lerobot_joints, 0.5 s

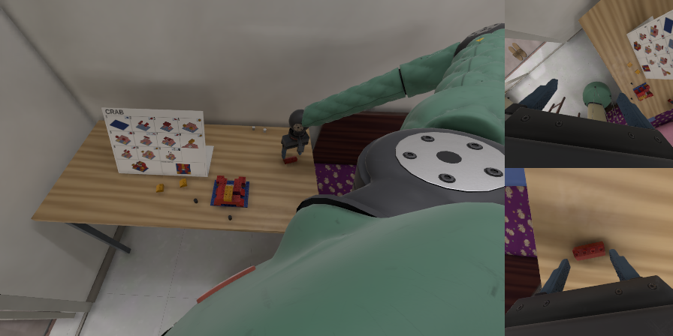R joints 74 84 -117 110 70 -50 -124, 488 -594 771, 0 0 -100, 38 93 0, 73. L joints 109 57 -95 107 103 -98 50, 733 322 1315, 0 0 -100, 0 -100 0, 110. Torso joints 802. Head -39 54. Camera 118 -48 1551, 45 -37 -82, -63 -78 0
{"right_j1.pos": 73.7, "right_j2.pos": 84.1, "right_j3.pos": -117.4, "right_j4.pos": 110.5, "right_j5.pos": 69.7, "right_j6.pos": -50.3, "right_j7.pos": -123.8, "right_grip.pos": 67, "left_j1.pos": 108.7, "left_j2.pos": 57.3, "left_j3.pos": -94.6, "left_j4.pos": 106.7, "left_j5.pos": 102.7, "left_j6.pos": -97.6, "left_j7.pos": 49.9, "left_grip.pos": 100, "t1.pos": 801.9, "pan.pos": -39.1, "tilt.pos": 54.4}

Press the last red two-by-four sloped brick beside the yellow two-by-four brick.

{"right_j1.pos": 73.2, "right_j2.pos": 81.3, "right_j3.pos": -120.6, "right_j4.pos": 107.8, "right_j5.pos": 68.6, "right_j6.pos": -46.5, "right_j7.pos": -121.3, "right_grip.pos": 67, "left_j1.pos": 108.6, "left_j2.pos": 57.3, "left_j3.pos": -94.6, "left_j4.pos": 106.8, "left_j5.pos": 102.6, "left_j6.pos": -97.5, "left_j7.pos": 49.9, "left_grip.pos": 100, "t1.pos": 803.2, "pan.pos": -39.0, "tilt.pos": 54.4}
